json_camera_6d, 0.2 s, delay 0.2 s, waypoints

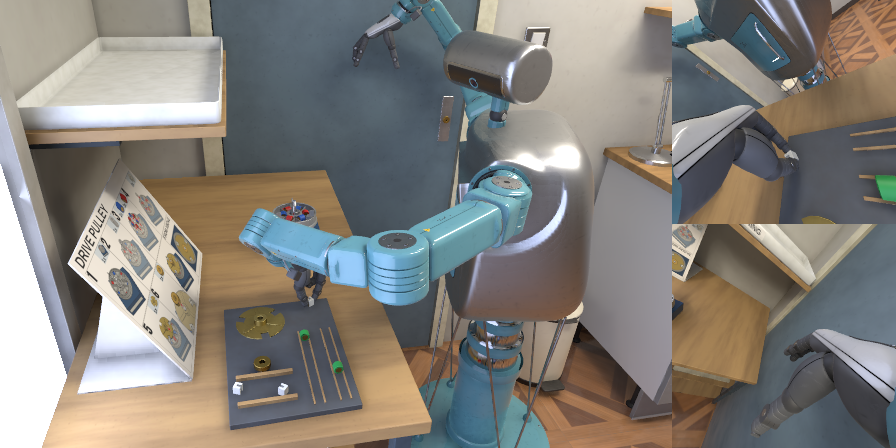R 117 -464 1488, -2 88 48, -98 -12 18, 96, tips 15 -12 123, 21 106 124, 4 106 125. L -54 156 1089, -2 87 48, -69 34 -64, 2, tips 15 -33 124, 16 -57 125, 6 -43 73. Base. Camera 694, 2 -88 -48
{"right": {"position": [0.117, -0.464, 1.488], "rotation": [-0.212, 0.468, -0.858, -0.977, -0.122, 0.175], "gripper": 0.096, "thumb": [0.015, -0.012, 0.123], "index": [0.021, 0.106, 0.124], "middle": [0.004, 0.106, 0.125]}, "left": {"position": [-0.054, 0.156, 1.089], "rotation": [0.723, 0.350, -0.596, -0.690, 0.336, -0.641], "gripper": 0.002, "thumb": [0.015, -0.033, 0.124], "index": [0.016, -0.057, 0.125], "middle": [0.006, -0.043, 0.073]}, "base": [0.000, 0.000, 0.000]}

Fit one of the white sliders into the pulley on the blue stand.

{"right": {"position": [0.117, -0.464, 1.488], "rotation": [-0.212, 0.468, -0.858, -0.977, -0.122, 0.175], "gripper": 0.096, "thumb": [0.015, -0.012, 0.123], "index": [0.021, 0.106, 0.124], "middle": [0.004, 0.106, 0.125]}, "left": {"position": [-0.058, 0.131, 1.087], "rotation": [0.729, 0.354, -0.586, -0.684, 0.341, -0.645], "gripper": 0.001, "thumb": [0.016, -0.047, 0.120], "index": [0.018, -0.046, 0.121], "middle": [0.006, -0.043, 0.070]}, "base": [0.000, 0.001, 0.000]}
